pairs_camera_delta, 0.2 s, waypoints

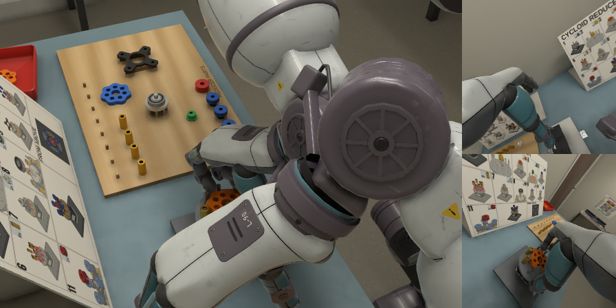R -5 70 836, -7 68 73, -70 -56 45, 29, tips 24 25 134, 24 92 136, 9 56 79. L -15 152 539, -1 70 71, 93 -26 27, 119, tips 22 14 152, 30 -130 154, 6 -130 154. Camera 1538, 1 -70 -72

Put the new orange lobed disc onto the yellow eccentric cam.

R: position x=+0 y=+1 z=+1 rotation rx=+0.0 ry=-0.6 rz=-0.6 grip=-15 thumb thumb_x=+1 thumb_y=+6 thumb_z=-2 index index_x=+1 index_y=-8 index_z=-2 middle middle_x=+0 middle_y=+0 middle_z=+1 | L: position x=+0 y=+0 z=+0
